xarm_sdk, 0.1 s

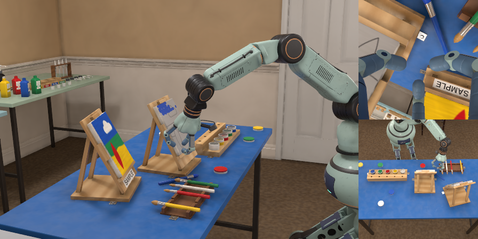R 606 200 127, 31 -27 -91, 40 91 -13, 35, tips 0 -26 132, 22 12 132, -21 13 133. Base. Camera 427 1634 608, 12 -96 -25, -99 -12 -1
arm.set_servo_cartesian([605.9, 199.9, 126.9, -171.8, 22.7, 159.5])
arm.set_gripper_position(207)
arm.move_thumb(0.0, -25.9, 132.5)
arm.move_index(21.7, 12.3, 132.3)
arm.move_middle(-21.4, 12.8, 132.6)
base.move(0.0, 0.0, 0.0)

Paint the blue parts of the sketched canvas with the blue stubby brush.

arm.set_servo_cartesian([608.9, 206.4, 114.7, -175.5, 20.8, 149.6])
arm.set_gripper_position(212)
arm.move_thumb(0.0, -26.2, 132.7)
arm.move_index(22.3, 12.6, 132.7)
arm.move_middle(-22.1, 13.3, 133.1)
base.move(-0.2, 0.0, 0.0)
